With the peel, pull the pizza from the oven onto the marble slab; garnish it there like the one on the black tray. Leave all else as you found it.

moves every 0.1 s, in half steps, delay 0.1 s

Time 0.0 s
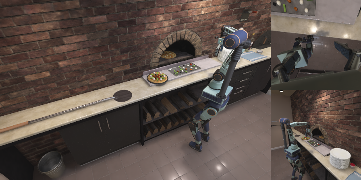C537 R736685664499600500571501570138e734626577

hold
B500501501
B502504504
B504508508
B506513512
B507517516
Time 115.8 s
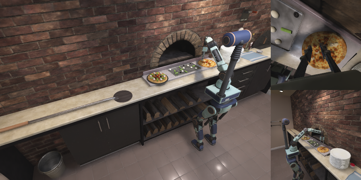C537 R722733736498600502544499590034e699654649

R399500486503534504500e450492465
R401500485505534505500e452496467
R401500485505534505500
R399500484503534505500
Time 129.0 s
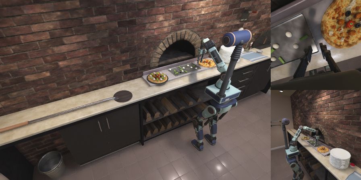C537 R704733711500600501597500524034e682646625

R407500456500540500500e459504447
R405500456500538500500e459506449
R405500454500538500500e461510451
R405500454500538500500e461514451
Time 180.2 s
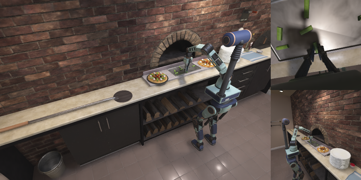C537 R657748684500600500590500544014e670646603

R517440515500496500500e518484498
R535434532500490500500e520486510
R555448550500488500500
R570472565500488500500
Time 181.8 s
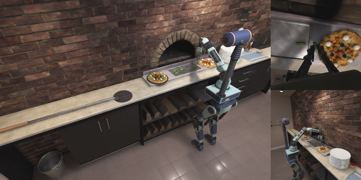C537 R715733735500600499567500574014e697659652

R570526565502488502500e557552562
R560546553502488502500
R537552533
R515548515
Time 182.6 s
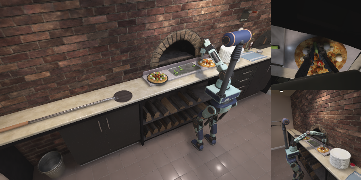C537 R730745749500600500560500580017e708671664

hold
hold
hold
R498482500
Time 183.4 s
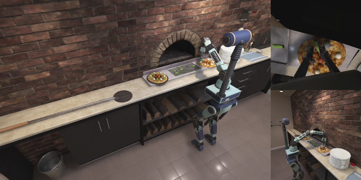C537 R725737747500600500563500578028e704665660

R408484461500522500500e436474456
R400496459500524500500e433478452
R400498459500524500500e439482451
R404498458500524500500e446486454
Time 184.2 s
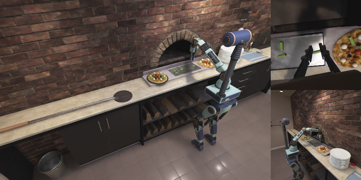C537 R683733730499600502587500550028e680658639

R402500459500526502500e459502457
R402500459500526502500
R402502459500524502500
R402510459500522500500
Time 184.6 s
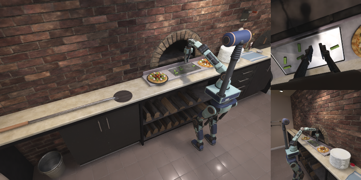C537 R661733721499600503595500531028e671659631

R411516463500520500500
R438528474500516502500e469520480
R467534486500510502500
R487522495
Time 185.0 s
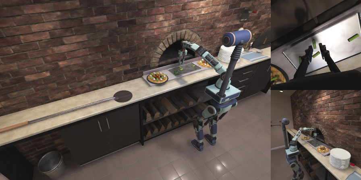C537 R645738714499600503598500518028e664663626

hold
hold
hold
R503518504500508500500
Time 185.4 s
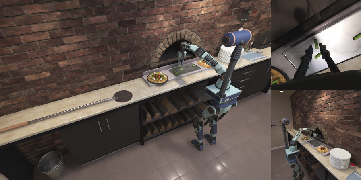C537 R644739714499600503598501517028e664663626

R505532505500514500500
R503540504500512500500
R502534502500508500500
R502522500
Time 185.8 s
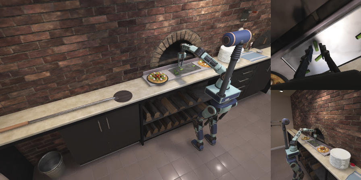C537 R644746714499600503600501510028e663666627

R500510500500500502484
hold
R500500500500500500500
hold
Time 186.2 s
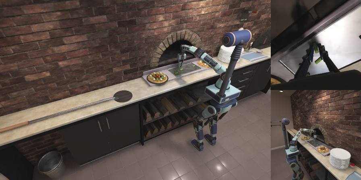C537 R644748714498600503600502509015e663666627

hold
R502482500500500500497
R506460501
R525440501500502500500
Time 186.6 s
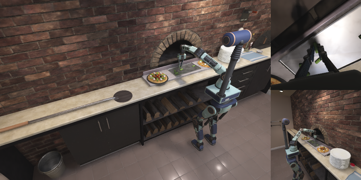C537 R645746714498600503600501509014e664664626

R549432502500504500500e521468494
R576448503500504500500
R595474503498506498500
R605490505498506498500
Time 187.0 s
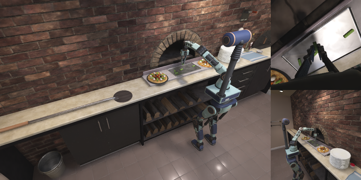C537 R658734715499600503600501506014e669656625

R607496505498506500500e526478507
R607498505498506498500
R607500505500506498500
R609502506500508498500
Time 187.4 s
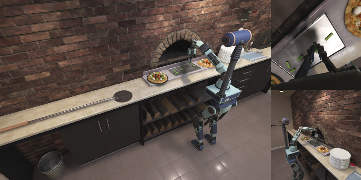C537 R681733716499600502600501501014e676651627

R607500505498508498500
R607500505498506498500e529494523
R607500505500506498500e529496525
R607500503500506498500e532496526
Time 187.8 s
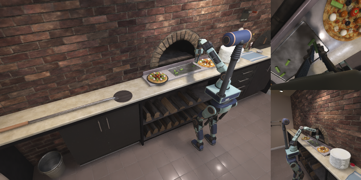C537 R705733716499600501600501496014e683649632

R607498505500506498500e537498531
R607500505498506498500e539500533
R607506505498506498500e540504537
R595526505500506500500e534512538
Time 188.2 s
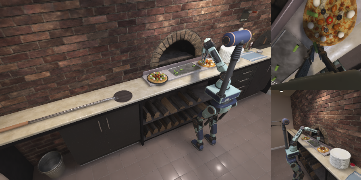C537 R728733717500600500600500491014e692649640

R582544504500504500500
R553552501500502498500
R525548501
R504530499
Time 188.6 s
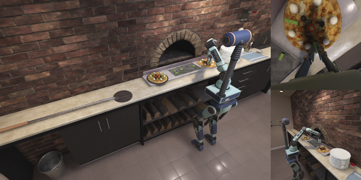C537 R744743718499600500599501489014e697653646

R500512500500500500506
hold
hold
hold
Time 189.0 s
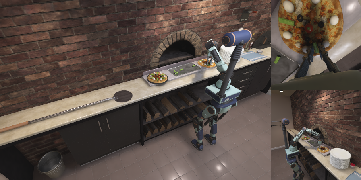C537 R744745718499600500599501489020e697653647

hold
hold
R496482499
R490462500500504500507
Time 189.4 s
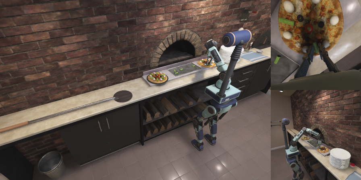C537 R744745718500600500599500489020e697653646

R471450500502516500500e482490481
R449450502502526500500
R433464503500532498500
R427480503498536498500
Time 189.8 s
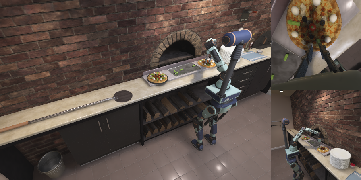C537 R736735718500600501597500475027e691651641

R427494503500536500500
R427498503500536502500
R429502502500536500500e461518488
R427502503500536500500e459522488
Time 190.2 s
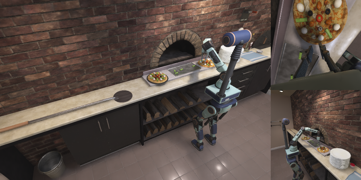C537 R720733719500600500586500449027e683654638

R425502501500536500500e463520487
R427502503500536502500e467518488
R427510503500536502500e467522488
R431518502500534500500
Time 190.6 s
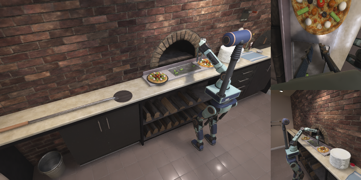C537 R703734719500600500569500428028e675658635

R447528501500526500500
R469532500500518500500
R488522500500510502500
hold
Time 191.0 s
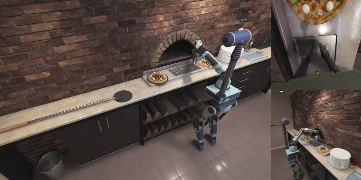C537 R693739720501600500555499417027e671662635

R502500500
hold
R500504500
R500516500
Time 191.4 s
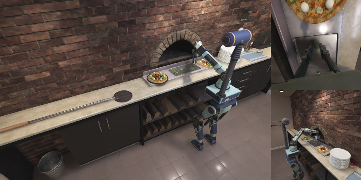C537 R693740720500600500555500416027e671662635

R500532500
R500538500
R500534500
R502520498
